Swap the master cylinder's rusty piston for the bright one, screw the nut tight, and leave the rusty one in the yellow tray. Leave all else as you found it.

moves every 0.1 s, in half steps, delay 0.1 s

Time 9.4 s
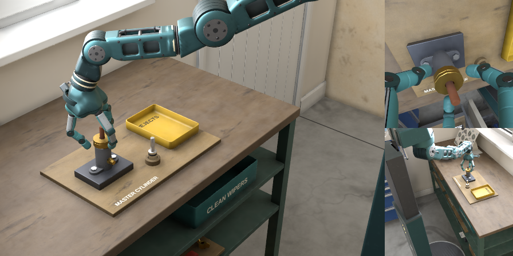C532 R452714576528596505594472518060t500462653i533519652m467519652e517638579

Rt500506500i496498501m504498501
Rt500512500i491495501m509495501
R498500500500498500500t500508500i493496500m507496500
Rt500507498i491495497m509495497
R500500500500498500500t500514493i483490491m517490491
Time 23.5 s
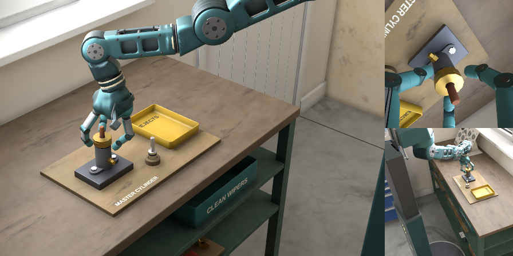C532 R452713575475596514415471544055t500464653i531518653m469518652e516637579

R498502500498618500500
R496498499500618500500
R498502500500618500500
R496500499500618500500
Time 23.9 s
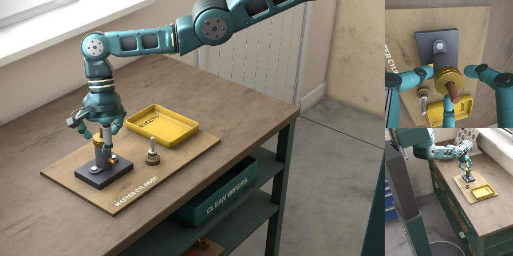C532 R452713576495596528481471594055t500464653i531518653m469518652e516637579

R496500501498618500500
R496498503500618502500
R496500503500618502500
R498502502500612500500
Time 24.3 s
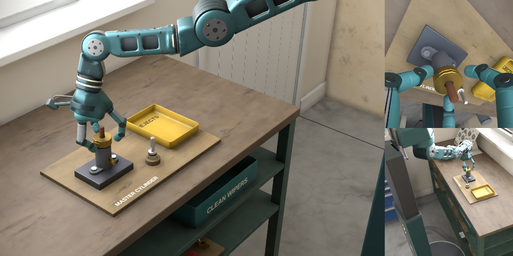C532 R452713576520596520569472567055t500464653i531518653m469518652e517638579

R498500502500594500500
R498500502500572500500
R498500500500540500500
hold
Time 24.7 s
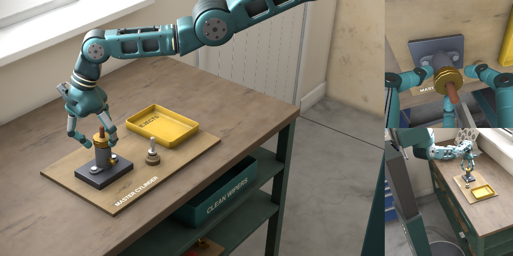C532 R452713576528596506593471522055t500464653i531518653m469518652e516637579

hold
R502500500500500500500
hold
hold
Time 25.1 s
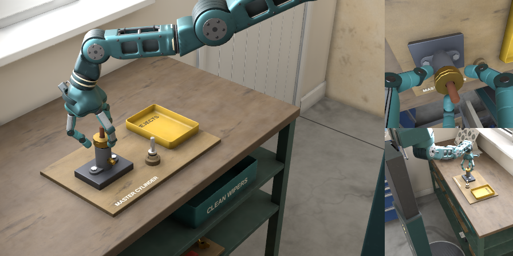C532 R452713576528596506593471521055t500464653i531518653m469518652e516638579

Rt500504500i497498500m502499501
R500500500500498500500t500506500i495497500m504498501
Rt500506500i495497500m504498500
R500500500500498500500t500504500i496498500m505497500
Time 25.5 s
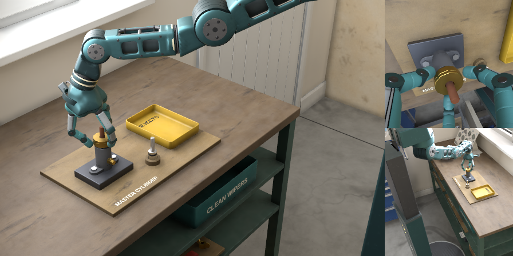C532 R452713576528596506593471522048t500468653i528516653m471517653e516638579

Rt500506498i494496498m506496498
R502500500500498500500t500510496i488493495m511493495
Rt500511496m511493495
R502498500500490500500t500509496i490494495m509495496
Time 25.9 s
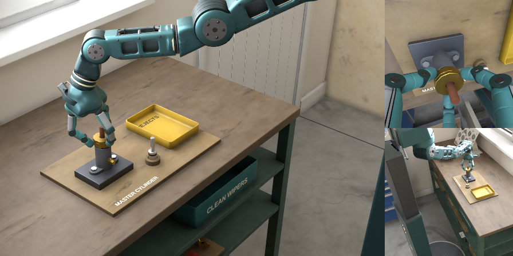C532 R452713576528596507593472523041t500470652i525514652m475514652e516638579

R502498498500456500500i490494496
R504498497500420500500t500510497
R504498497500396500500t500513495i487492494m512493494
R506498497500386500500t500515495i485491493m515491494
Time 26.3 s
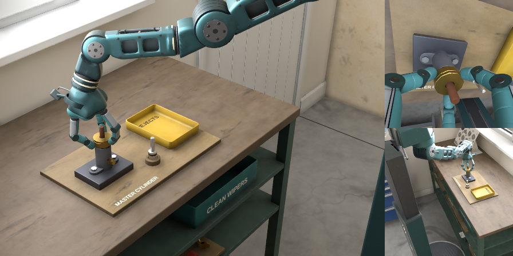C532 R452713576523596517576471558040t500470652i524514652m476514651e517638579

R506498499500382500500i485491493m514491494
R506498499500380500500t500514495i485491493
R506498501500382500500i485491493m513492494
R506498503500382500500
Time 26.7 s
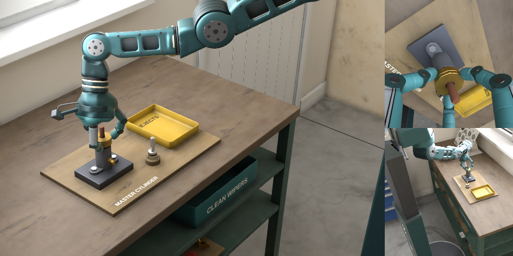C532 R452713575500596529503471596040t500471652i524514652m476514651e517639579

R506498503500382498500t500513495i486491493m512492494
R505498505500382498500
R503498504500382500500i487491494m512492495
R503498504500382500500i486491494m513492495
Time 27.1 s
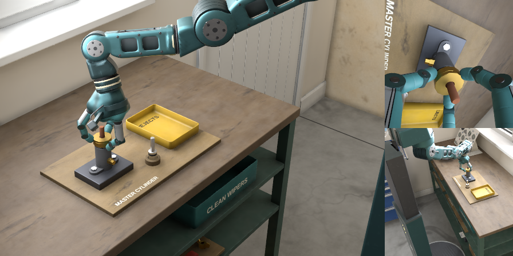C532 R452713576478596518428472563040t500471652i524514652m476514651e516638579

R501498506502382500500
R499498506502382500500i486490493m513491494
R499498504502382500500i486490493m513492494
R498498504502382500500i486490493m512492494
